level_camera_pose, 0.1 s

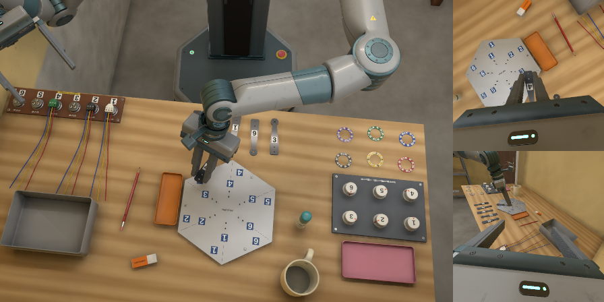R -423 874 510, 61 41 -68, -73 -5 -69, 128. L -67 1029 333, -19 93 -31, -86 -1 52, 23. Camera 1108, 0 93 36, 100 0 0
R394719377561541432427495431128 L483757333481593469414499552023

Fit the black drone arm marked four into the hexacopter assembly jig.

L492759329488594467406500535000
